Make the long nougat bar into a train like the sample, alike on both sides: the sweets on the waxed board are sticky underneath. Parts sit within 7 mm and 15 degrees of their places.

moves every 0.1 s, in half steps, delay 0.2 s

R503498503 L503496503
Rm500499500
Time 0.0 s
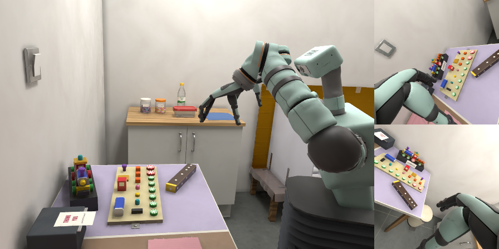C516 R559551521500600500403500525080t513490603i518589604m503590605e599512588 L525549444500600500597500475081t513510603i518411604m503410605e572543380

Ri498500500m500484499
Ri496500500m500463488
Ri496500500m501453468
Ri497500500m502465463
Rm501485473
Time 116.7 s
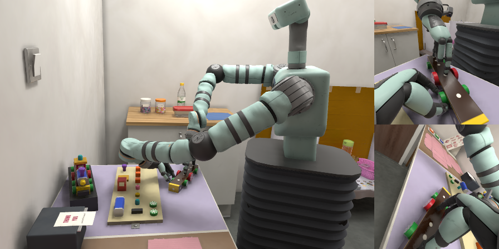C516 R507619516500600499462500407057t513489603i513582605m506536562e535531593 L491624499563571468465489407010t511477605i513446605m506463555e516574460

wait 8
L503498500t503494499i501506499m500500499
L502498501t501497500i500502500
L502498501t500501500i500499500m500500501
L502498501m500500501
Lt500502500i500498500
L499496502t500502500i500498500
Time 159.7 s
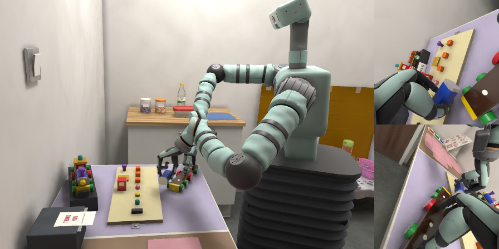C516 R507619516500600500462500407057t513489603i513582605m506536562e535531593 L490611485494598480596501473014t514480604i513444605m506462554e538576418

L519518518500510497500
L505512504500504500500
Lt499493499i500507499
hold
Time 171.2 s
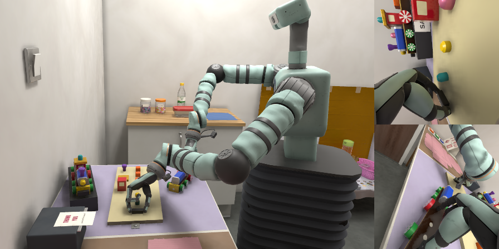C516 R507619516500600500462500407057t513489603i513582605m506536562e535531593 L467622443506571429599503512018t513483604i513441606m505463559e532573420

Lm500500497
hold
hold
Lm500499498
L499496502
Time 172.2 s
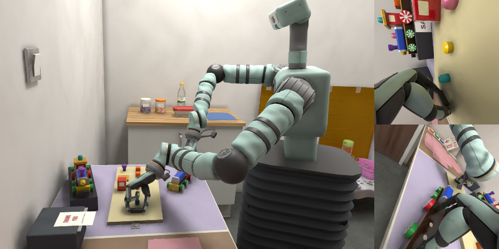C516 R507619516500600500462500407057t513489603i513582605m506536562e535531593 L466622443506571429599503512019t513483605i513441605m505462554e531572421

L503474503514504499500
L506468508527508496500
L510472516535508495500
L516480524535508495500
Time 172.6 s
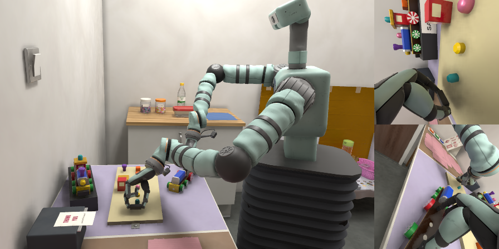C516 R507619516500600500462500407057t513489603i513582605m506536562e535531593 L466617444505578438600501509019t513483605i513441605m505462554e533568416

L518486528534510497500
L517486530535510495500
L517486530535508495500
L518488528535508495500e518478476
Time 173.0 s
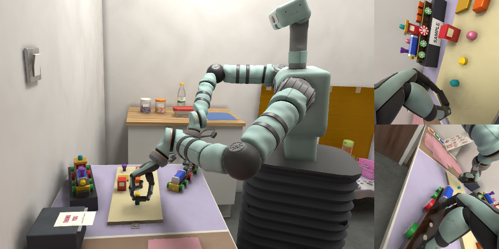C516 R507619516500600500462500407057t513489603i513582605m506536562e535531593 L469614451504592461600496501019t513483605i513441605m505462554e536564410

L518492528537510497500e520478475
L520494527537510497500
L519496524535508495500
L521500522535508495500
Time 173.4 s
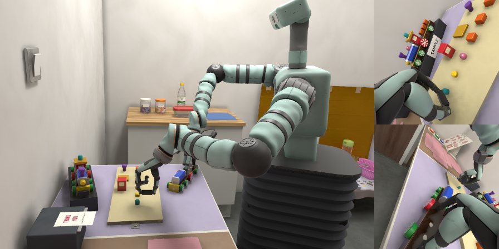C516 R507619516500600500462500407057t513489603i513582605m506536562e535531593 L473613458505599486600494493019t513483605i513441605m505462554e541559404

L521502522537510497500
L521504522537510497500
L522508521535508495500
L520510519535510495500
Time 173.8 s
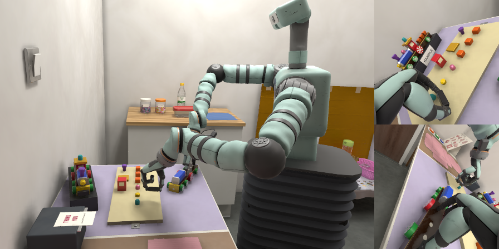C516 R507619516500600500462500407057t513489603i513582605m506536562e535531593 L478614463508599513599494484019t512483605i513441605m505462554e547558400

L523510519535510495500
L523510519535508495500
L525512520537508497500
L526516522537510497500
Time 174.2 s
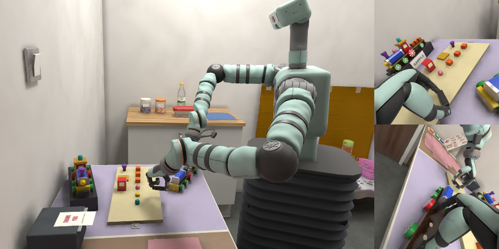C516 R507619516500600500462500407057t513489603i513582605m506536562e535531593 L483616468513592538597496476019t512483605i513441605m505462554e553559398

L529522524535510495500
L532528527535510495500e529550511
L527526527528508497500
L516518524521506499500
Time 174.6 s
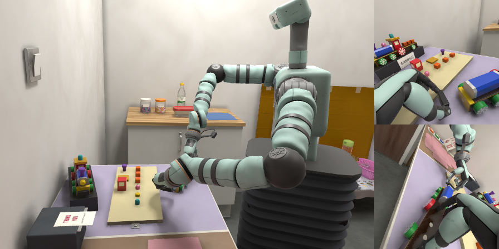C516 R507619516500600500462500407057t513489603i513582605m506536562e535531593 L489621474520578560595500469019t512483605i513441605m505462554e558565398

L510508516514504499500
L505502507
hold
hold
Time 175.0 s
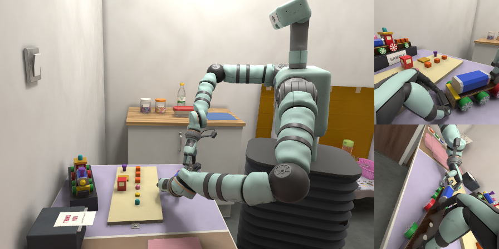C516 R507619516500600500462500407057t513489603i513582605m506536562e535531593 L491624477522570567594503466019t512483605i513441605m505462554e561573401

hold
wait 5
L502498507
L502498510
L503498513
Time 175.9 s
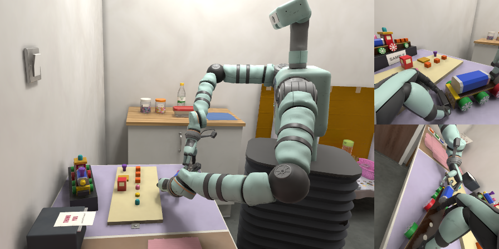C516 R507619516500600500462500407057t513489603i513582605m506536562e535531593 L491624478522571567594503466019t512483605i513441605m505462554e561573401

L504498514
L505498512
L504496508
hold
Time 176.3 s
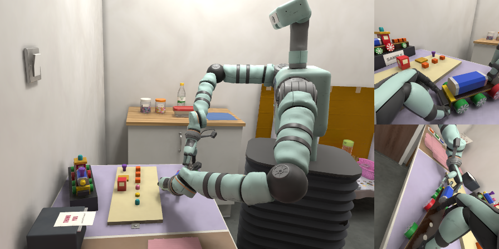C516 R507619516500600500462500407057t513489603i513582605m506536562e535531593 L492624480522571567594503466019t512483605i513441605m505462554e561573402

L503498505
Lt503491499
hold
hold
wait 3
